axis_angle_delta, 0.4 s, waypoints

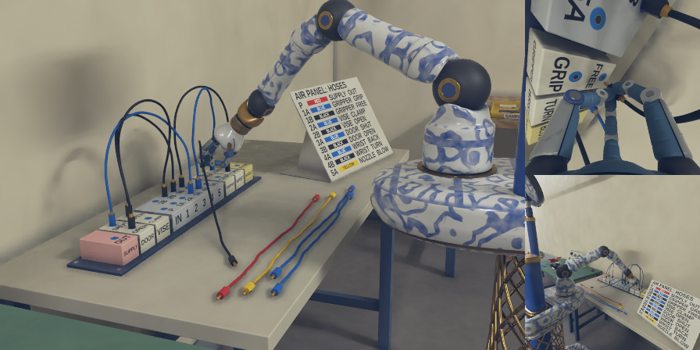R 733 -279 98, 71 -8 -70, 69 -8 72, 2, tips 0 -4 141, 12 1 144, -10 3 144. Base. Camera 110 1279 530, 27 -92 -27, -96 -27 -3

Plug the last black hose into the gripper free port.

position: 0.4 0.0 -0.6; rotation: 1.00 0.02 0.00 3.8; gripper: 0.8; thumb: 0.0 1.0 -0.7; index: -2.5 -0.9 -1.7; middle: 2.4 -1.1 -1.7
base: 0.0 0.0 0.0
